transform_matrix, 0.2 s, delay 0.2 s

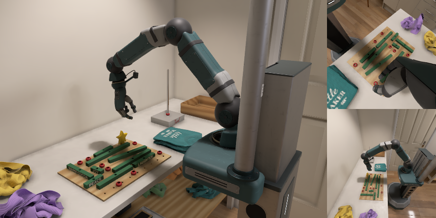R 545 -10 935, -15 -61 -78, -11 79 -60, 11, tips 15 28 124, 15 65 126, 7 44 74. Base. Camera -283 837 1371, 57 -75 -33, -80 -61 0
matrix: -0.983 -0.107 -0.150 0.545 0.006 0.793 -0.609 -0.010 0.184 -0.599 -0.779 0.935; gripper: 0.011; thumb: 0.015 0.028 0.124; index: 0.015 0.065 0.126; middle: 0.007 0.044 0.074
base: 0.000 0.000 0.000

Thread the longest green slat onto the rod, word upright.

matrix: -0.750 -0.661 -0.008 0.564 -0.552 0.632 -0.544 0.031 0.365 -0.403 -0.839 0.882; thumb: 0.015 0.028 0.125
